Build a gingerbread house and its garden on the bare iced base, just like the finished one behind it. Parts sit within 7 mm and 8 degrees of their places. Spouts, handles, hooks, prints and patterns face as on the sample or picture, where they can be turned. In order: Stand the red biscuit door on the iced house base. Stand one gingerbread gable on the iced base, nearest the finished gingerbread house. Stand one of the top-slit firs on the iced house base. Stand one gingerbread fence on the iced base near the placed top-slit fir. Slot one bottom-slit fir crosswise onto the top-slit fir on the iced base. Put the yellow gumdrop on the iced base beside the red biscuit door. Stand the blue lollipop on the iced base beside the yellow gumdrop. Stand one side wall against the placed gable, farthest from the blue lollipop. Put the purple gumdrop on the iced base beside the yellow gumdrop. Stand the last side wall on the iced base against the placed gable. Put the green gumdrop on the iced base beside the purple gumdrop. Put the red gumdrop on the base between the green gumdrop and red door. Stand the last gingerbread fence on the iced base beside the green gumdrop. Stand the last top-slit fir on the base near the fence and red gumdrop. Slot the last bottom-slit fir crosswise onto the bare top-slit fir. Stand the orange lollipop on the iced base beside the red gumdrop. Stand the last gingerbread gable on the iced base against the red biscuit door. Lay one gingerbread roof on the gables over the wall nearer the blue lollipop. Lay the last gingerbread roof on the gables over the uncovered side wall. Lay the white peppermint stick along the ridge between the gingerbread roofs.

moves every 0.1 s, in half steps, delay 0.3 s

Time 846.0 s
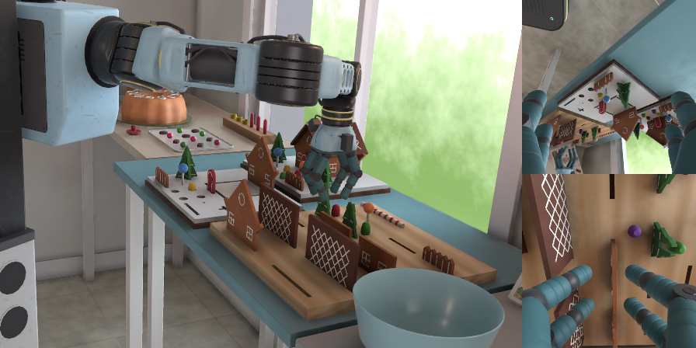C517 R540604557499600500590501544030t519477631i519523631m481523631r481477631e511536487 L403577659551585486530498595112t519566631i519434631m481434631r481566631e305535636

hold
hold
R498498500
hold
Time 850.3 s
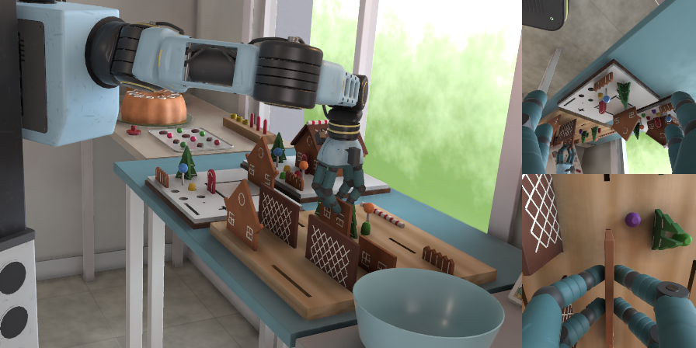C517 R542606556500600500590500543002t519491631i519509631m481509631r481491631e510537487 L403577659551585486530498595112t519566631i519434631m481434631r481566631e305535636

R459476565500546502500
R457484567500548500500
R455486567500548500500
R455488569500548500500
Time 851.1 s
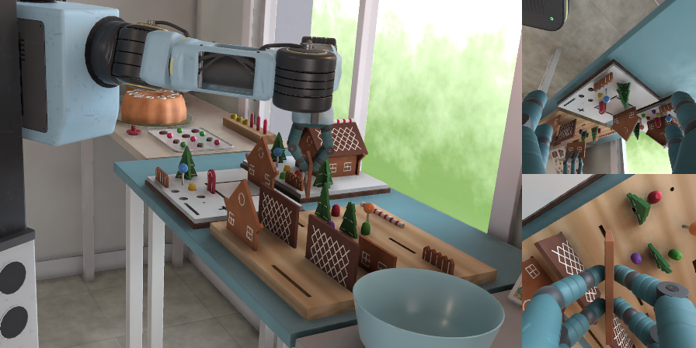C517 R529594578500600500600500496002t519491631i519509631m481509631r481491631e518540501 L403577659551585486530498595112t519566631i519434631m481434631r481566631e305535636

R457490567500546500500
R455490567500548500500
R457488567502548500500e505504574
R457488567502548500500e503498572
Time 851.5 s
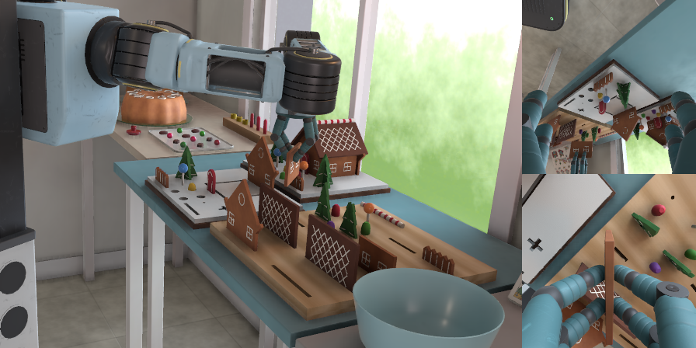C517 R521592589500600500595500469002t519491631i519509631m481509631r481491631e521543512 L403577659551585486530498595112t519566631i519434631m481434631r481566631e305535636

R457488567502548500500e499498574
R457490567502548500500
R457490567502548500500
R457496567502546500500
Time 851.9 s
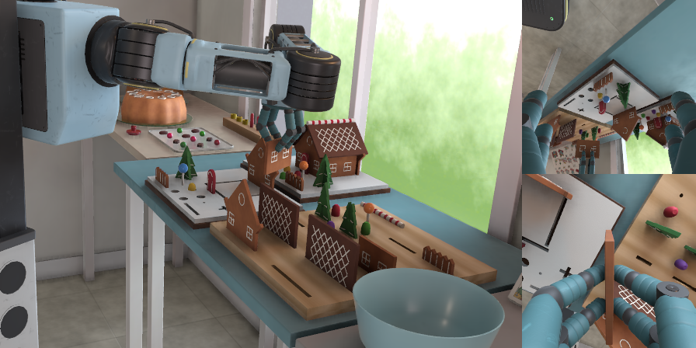C517 R514591602500600500582500443002t519491631i519509631m481509631r481491631e522544524 L403577659551585486530498595112t519566631i519434631m481434631r481566631e305534636

R457502567500546500500
R457522565500542500500
R460546561500534500500
R467576548502524500500
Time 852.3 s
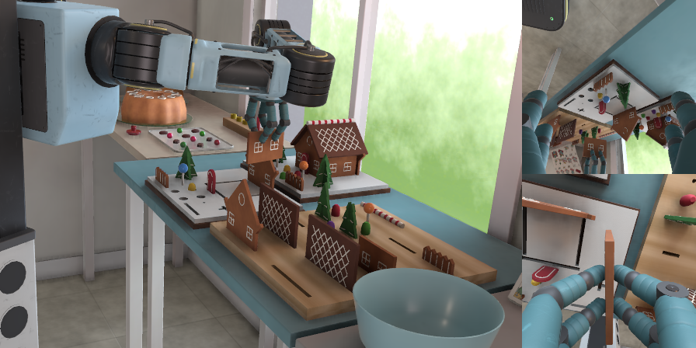C517 R508589612500600500565500424002t519491631i519509631m481509631r481491631e521544537 L403577659551585486530498595112t519566631i519434631m481434631r481566631e304535636

R478602532
R489608515
R496592502
R500562498
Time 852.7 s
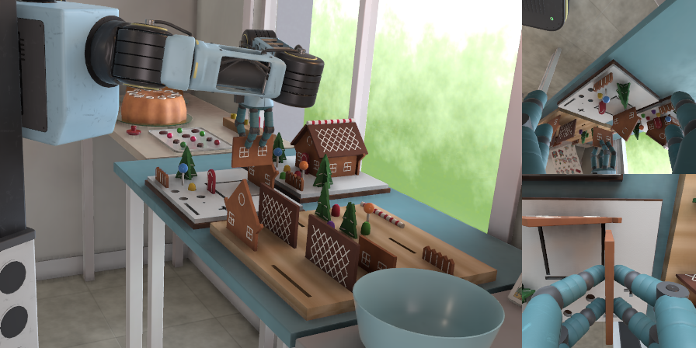C517 R500598624500600499546499411002t519491631i519509631m481509631r481491631e517547549 L403577659551585486530498595112t519566631i519434631m481434631r481566631e304535636

R500532496
hold
hold
hold
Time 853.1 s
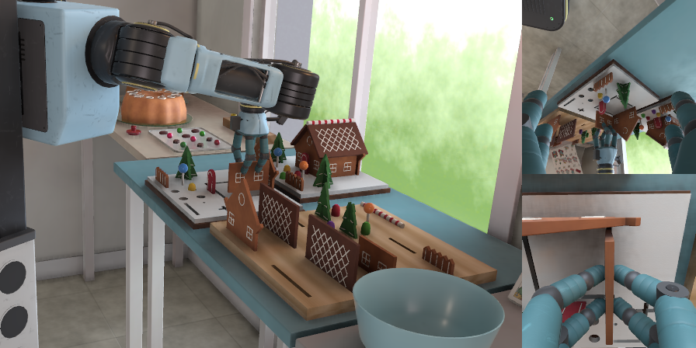C517 R499613625500600500546500411002t519491631i519509631m481509631r481491631e515554551 L403577659551585486530498595112t519566631i519434631m481434631r481566631e304535636

hold
hold
hold
R502498496
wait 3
R500500498
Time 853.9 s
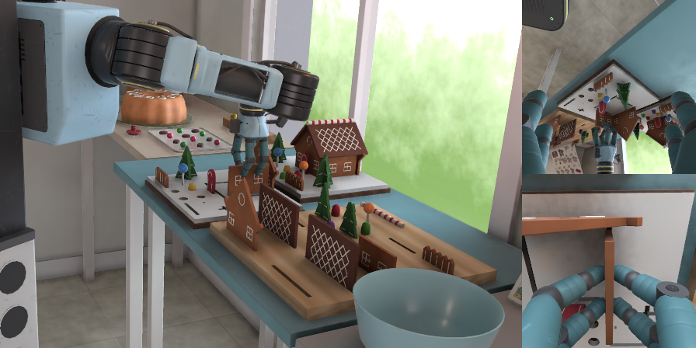C517 R499614625500600500546500411002t519491631i519509631m481509631r481491631e516554550 L403577659551585486530498595112t519566631i519434631m481434631r481566631e304535636

R502500500
R502502500498498500500
R502502500
R502502500496498498500
R502504500
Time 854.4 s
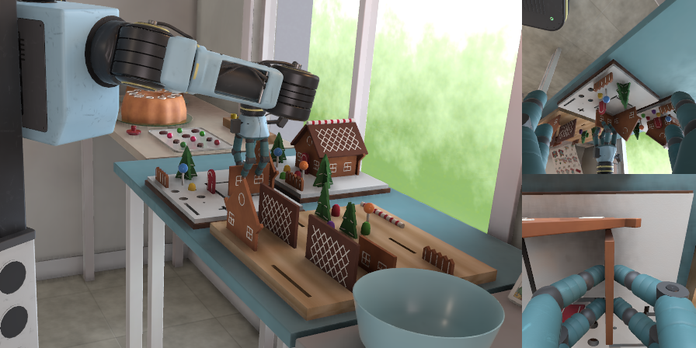C517 R500614625500600500546500411002t519491631i519509631m481509631r481491631e516554550 L403577659551585486530498595112t519566631i519434631m481434631r481566631e304535636

R502506500
R500508498
R500508498
R500510498
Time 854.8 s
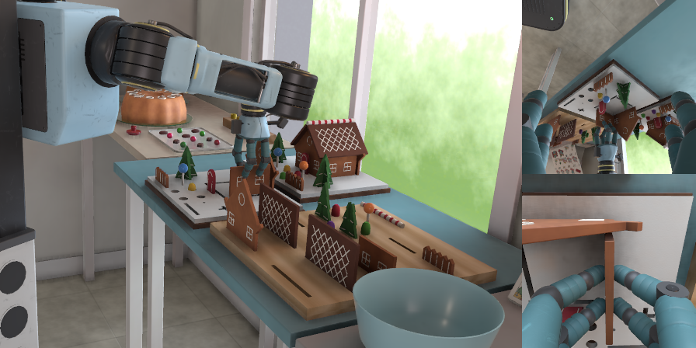C517 R500615626500600498547498412002t519491631i519509631m481509631r481491631e515554551 L403577659551585486530498595112t519566631i519434631m481434631r481566631e304535636

R500510498
R500510498
R500508498
R500506498
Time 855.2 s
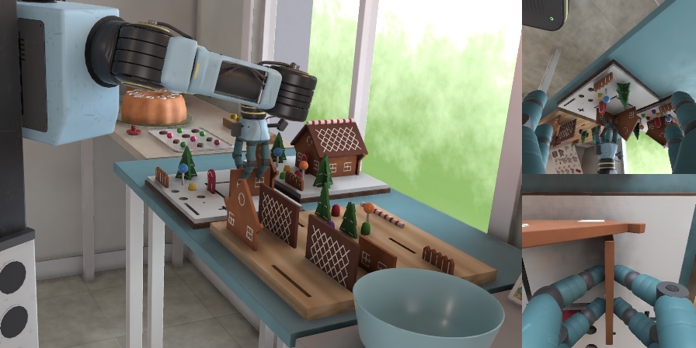C517 R500616626500600498547498412002t519491631i519509631m481509631r481491631e515555552 L403577659551585486530498595112t519566631i519434631m481434631r481566631e304535636

hold
hold
hold
hold
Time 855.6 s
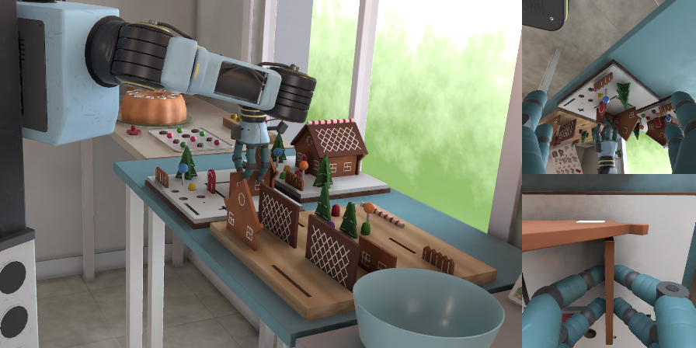C517 R500618626500600498547498412002t519491631i519509631m481509631r481491631e514556552 L403577659551585486530498595112t519566631i519434631m481434631r481566631e304535636

Rt500505498i500491496m500490496r500509496
Rt500502500i500497499m500497499r500503499
Rt500499500i500501500m500501500r500499500
Rt500497500i500504500m500504500r500497500
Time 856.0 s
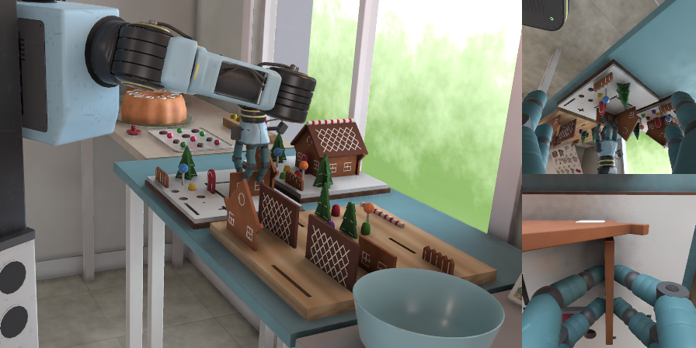C517 R500618626500600498547498412002t519491631i519509631m481509631r481491631e514556552 L403577659551585486530498595112t519566631i519434631m481434631r481566631e304535636

Rt500495500i500505500m500506500r500495500
Rt500486499i500514499m500514499r500486499
Rt500488500i500511500m500512500r500489500
Rt500492500i500508500m500508500
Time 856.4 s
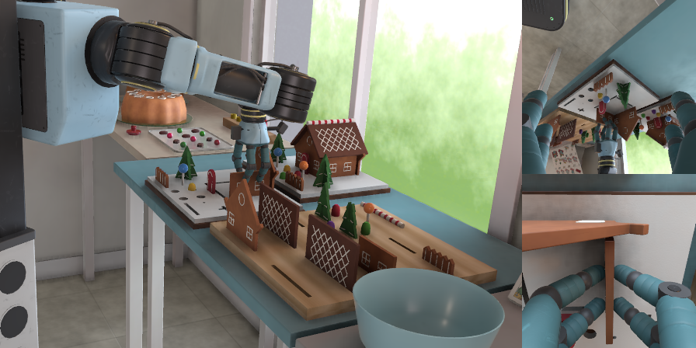C517 R500618626500600498547498412007t519489631i519512631m481511631r481489631e514556552 L403577659551585486530498595112t519566631i519434631m481434631r481566631e304535636

Rm500503500
hold
R500492496
R502468494
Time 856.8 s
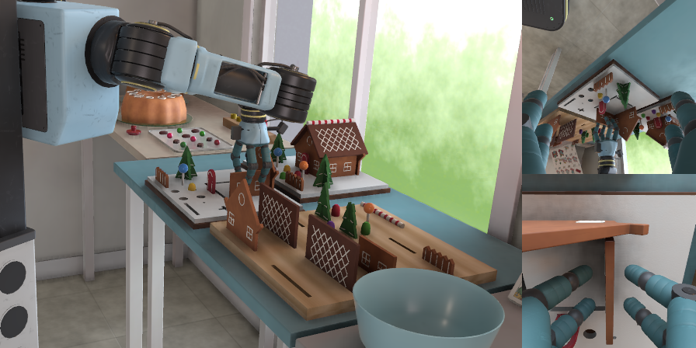C517 R500618626500600498547498412030t519477631i519523631m481523631r481477631e514556552 L403577659551585486530498595112t519566631i519434631m481434631r481566631e304535636

R507442485
R521422464
R540420441
R558444414
R571474397500500502500
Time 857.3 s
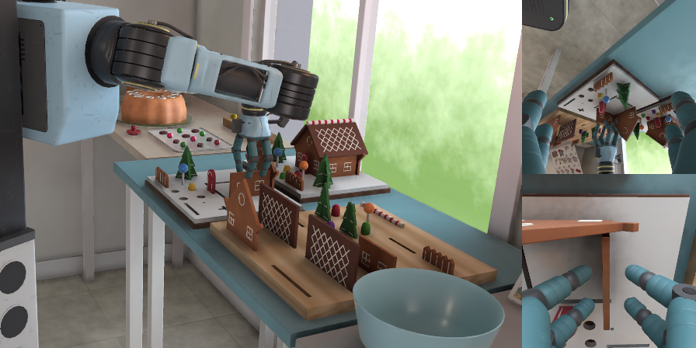C517 R501612625501600498547498412030t519477631i519523631m481523631r481477631e515554551 L403577659551585486530498595112t519566631i519434631m481434631r481566631e304535636

R576502388
R578514386
R578518386500502500500
R578520388
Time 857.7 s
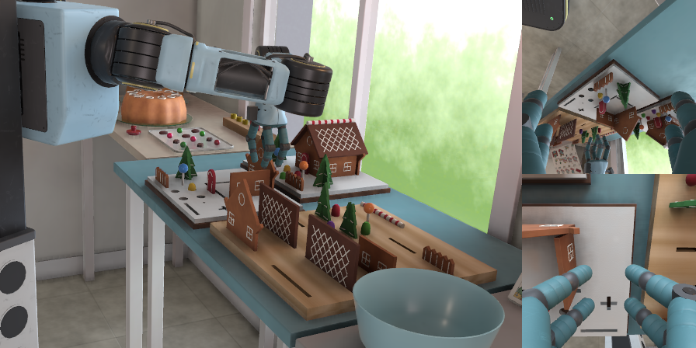C517 R511603611500600499547499412030t519477631i519523631m481523631r481477631e520549538 L403577659551585486530498595112t519566631i519434631m481434631r481566631e304535636

R576520388
R574522388500500500500
R572532392
R567542401
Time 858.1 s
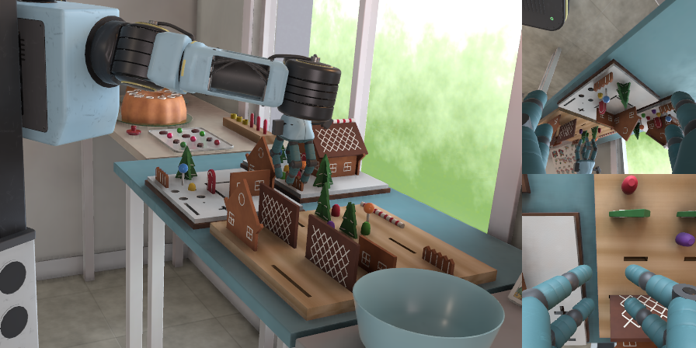C517 R524607592500600500546500411030t519477631i519523631m481523631r481477631e521547517 L403577659551585486530498595112t519566631i519434631m481434631r481566631e304535636

R549552428
R529554456
R511538479
R503520492
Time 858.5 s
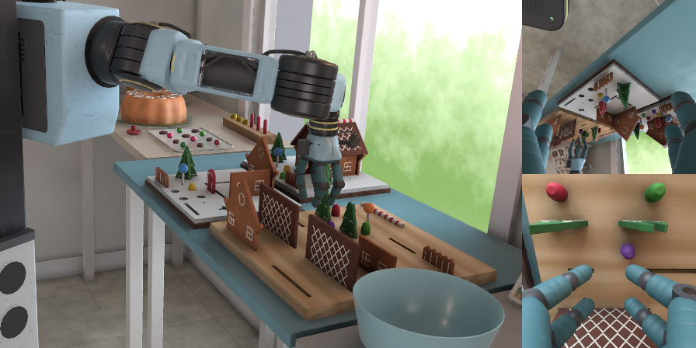C517 R537613574500600500546500411030t519477631i519523631m481523631r481477631e518544502 L403577659551585486530498595112t519566631i519434631m481434631r481566631e305535636

hold
hold
hold
hold
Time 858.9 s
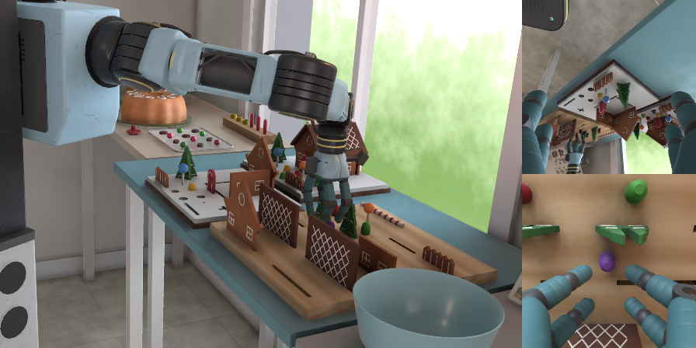C517 R539619570500600500546500411030t519477631i519523631m481523631r481477631e517544500 L403577659551585486530498595112t519566631i519434631m481434631r481566631e305535636

hold
R498498502
R496498502
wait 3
R498512498
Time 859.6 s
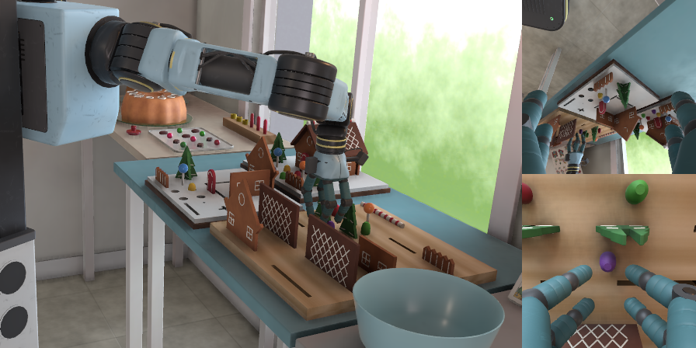C517 R539619570500600500546500411030t519477631i519523631m481523631r481477631e517544500 L403577659551585486530498595112t519566631i519434631m481434631r481566631e305535636

R498524498
R498532498
R500528498
R500518498
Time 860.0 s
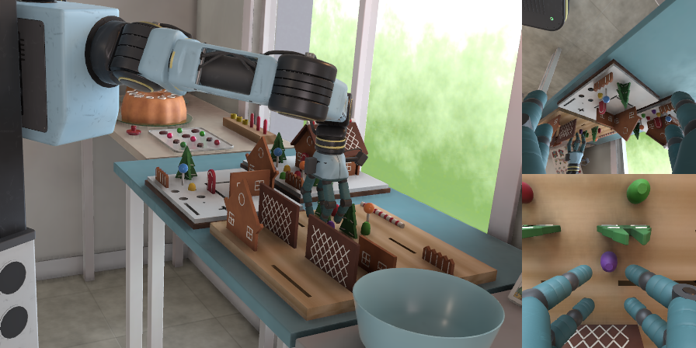C517 R539620570500600500546500411030t519477631i519523631m481523631r481477631e517544500 L403577659551585486530498595112t519566631i519434631m481434631r481566631e305535636

hold
hold
hold
Rt500505500i500495500m500495500r500505500
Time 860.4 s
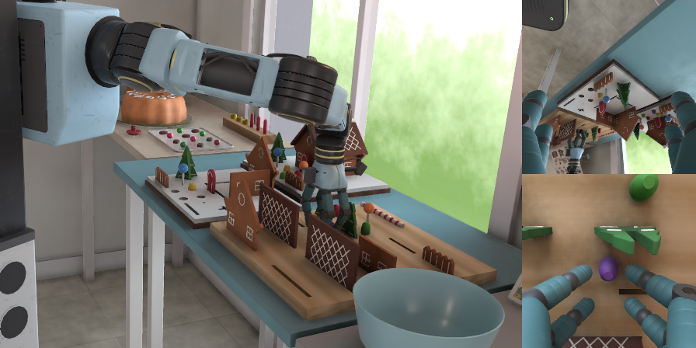C517 R539624570500600500546500411030t519477631i519523631m481523631r481477631e517545501 L403577659551585486530498595112t519566631i519434631m481434631r481566631e305535636

hold
Rt500505500m500495500
Rt500505500i500495500m500495500r500505500
Rt500505500i500495500m500495500r500505500
Rt500505500i500495500m500495500r500505500
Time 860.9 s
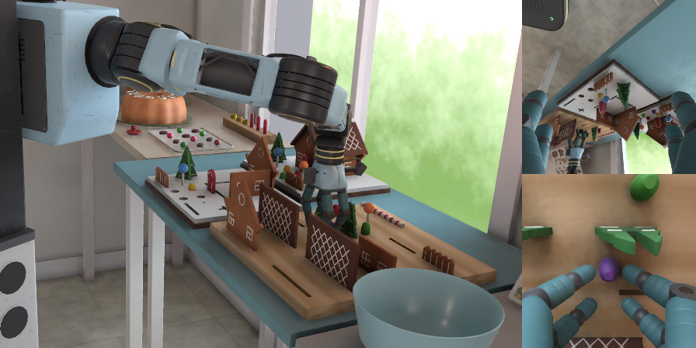C517 R539624570500600500546500411022t519481631i519519631m481520631r481481631e517545501 L403577659551585486530498595112t519566631i519434631m481434631r481566631e305535636

Rt500505500i500495500m500495500r500505500
R498500498t500500499i500501500m500495500r500505500
Rt500500499i500500499m500495500r500505500
Ri500500499m500495500r500505500
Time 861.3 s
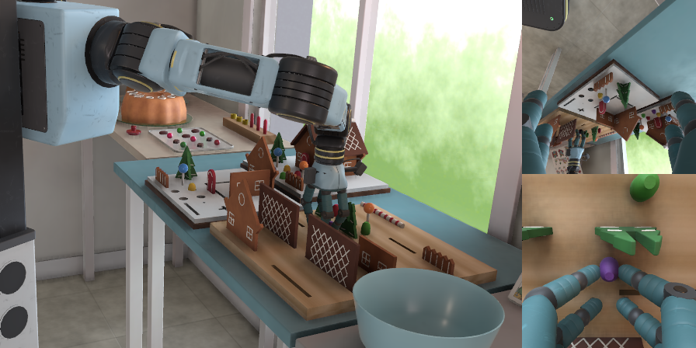C517 R539624570500600500546500411014t519485632i519516631m481514631r481486631e517545501 L403577659551585486530498595112t519566631i519434631m481434631r481566631e305535636

Rm500495500r500505500
Rm500495500r500505500
Rt500502500i500497499m500497499r500502499
Rt500505498i500492497m500493496r500506496
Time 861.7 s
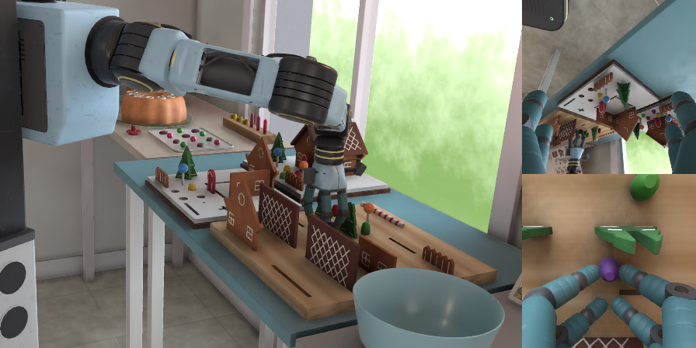C517 R539625570500600500546500411015t519485631i519517631m481509631r481491631e517545501 L403577659551585486530498595112t519566631i519434631m481434631r481566631e305535636

Rt500508497i500487495m500489494r500510494
Rt500508497i500487495m500489494r500511494
R498494498r500511495
R498472500m500489495
R496444500
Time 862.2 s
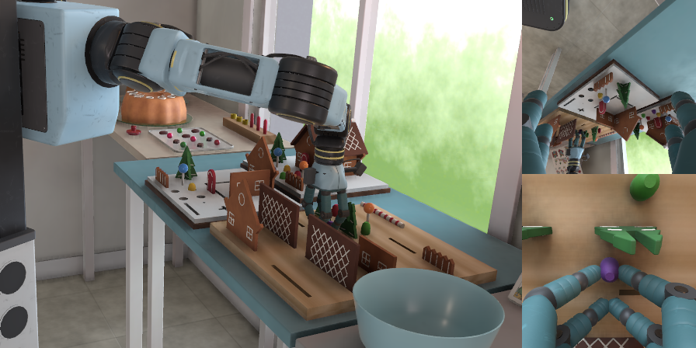C517 R539625570500600500546500411012t519486630i519515630m481506630r481494630e517545501 L403577659551585486530498595112t519566631i519434631m481434631r481566631e305535636

R486412507
R467394516500498500500
R440400536500486500500
R416422552500472500500
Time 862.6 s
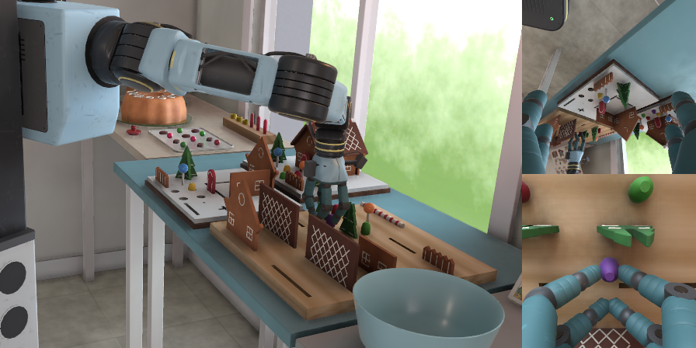C517 R539621571500600500546500411012t519487630i519515630m481505630r481494630e517544500 L403577659551585486530498595112t519566631i519434631m481434631r481566631e305535636

R394452564500460502500
R385474571500454502500e521510563
R381488571500454502500
R381492573500454500500
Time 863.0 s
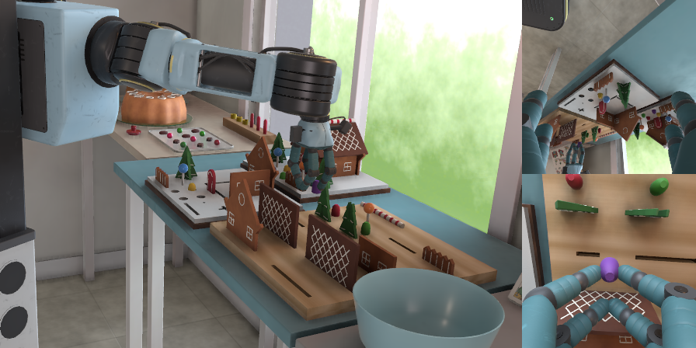C517 R528603577501600500554500416012t519487630i519515630m481505630r481494630e517542500 L403577659551585486530498595112t519566631i519434631m481434631r481566631e305535636

R381494571500454500500
R379496571500454502500
R381494571500454502500
R381494573500454502500
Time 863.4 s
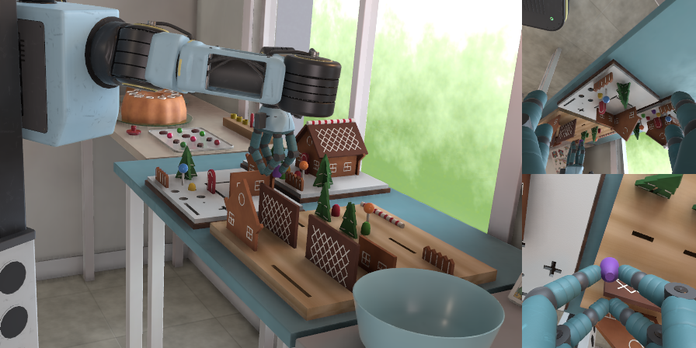C517 R508601590501600500575500434012t519487630i519515630m481505630r481494630e521544512 L403577659551585486530498595112t519566631i519434631m481434631r481566631e305535636

R381494573502454502500
R381494571502454502500
R381496571502456502500
R383502569502456500500
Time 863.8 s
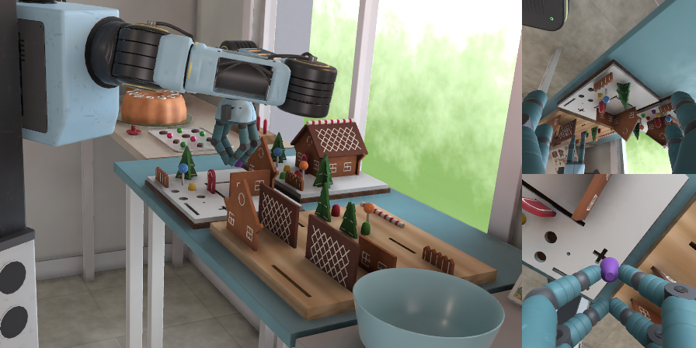C517 R488600602500600499590499457012t519487630i519515630m481505630r481494630e521548531 L403577659551585486530498595112t519566631i519434631m481434631r481566631e305535636

R391526566502460500500
R402552559502466500500
R429586541502478502500
R456606523
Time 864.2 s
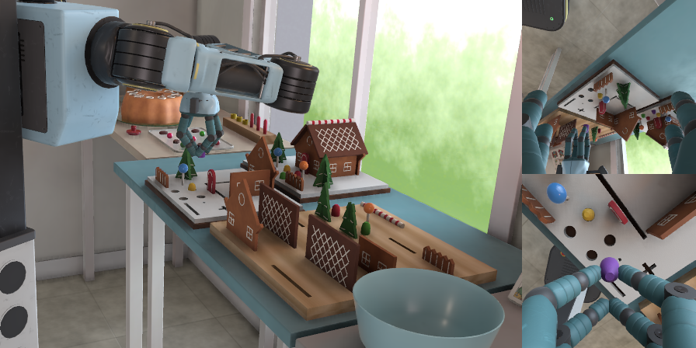C517 R468600615500600500598500483012t519487630i519515630m481505630r481494630e515551552 L403577659551585486530498595112t519566631i519434631m481434631r481566631e305535636

R482602507
R496582500
R502548498
R502522498
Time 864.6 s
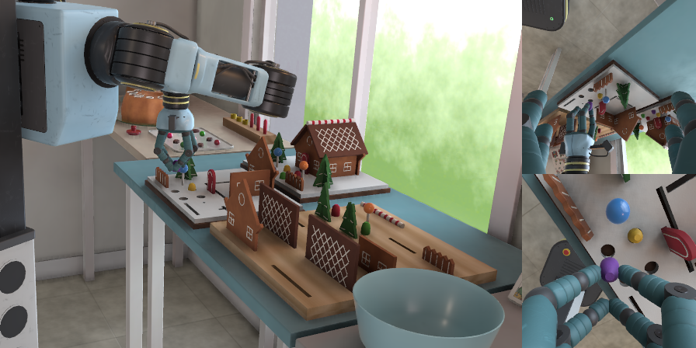C517 R455614622500600499600500495012t519487630i519515630m481505630r481494630e507557565 L403577659551585486530498595112t519566631i519434631m481434631r481566631e305535636

hold
R502502498500500500500
hold
hold
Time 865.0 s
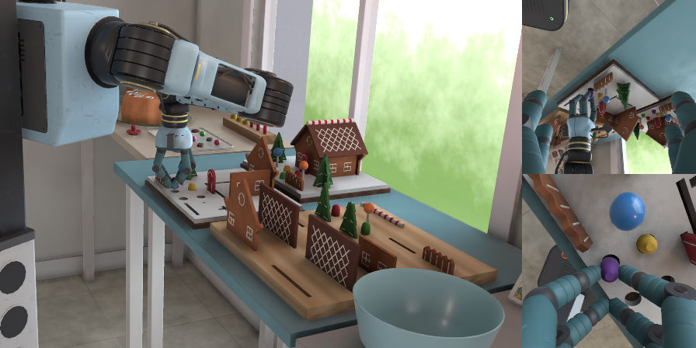C517 R455623623500600500600500495012t519487630i519515630m481505630r481494630e505561565 L403577659551585486530498595112t519566631i519434631m481434631r481566631e304535636

hold
R502500496
R502502496502500502500
R502506496
R502510496
R502512496
R500514496
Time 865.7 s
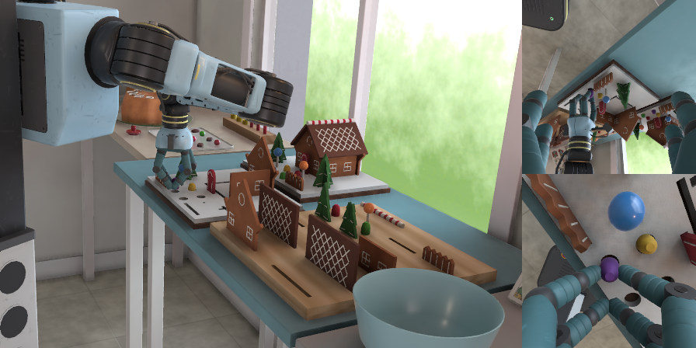C517 R455623622500600500600500495012t519487630i519515630m481505630r481494630e505561564 L403577659551585486530498595112t519566631i519434631m481434631r481566631e304535636

R500514498
R500512498
R500508498
hold
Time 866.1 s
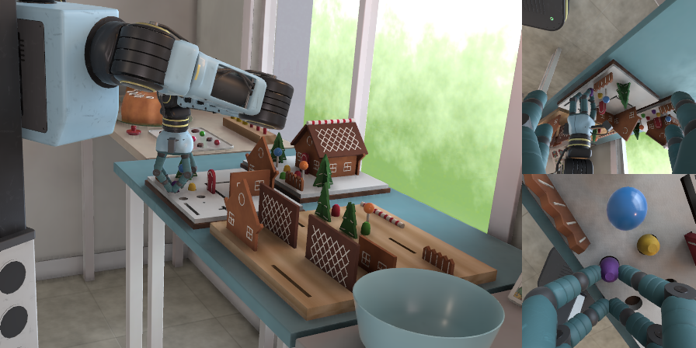C517 R456625622499600501600501495012t519487630i519515630m481505630r481494630e505562564 L403577659551585486530498595112t519566631i519434631m481434631r481566631e304535636

hold
hold
hold
hold
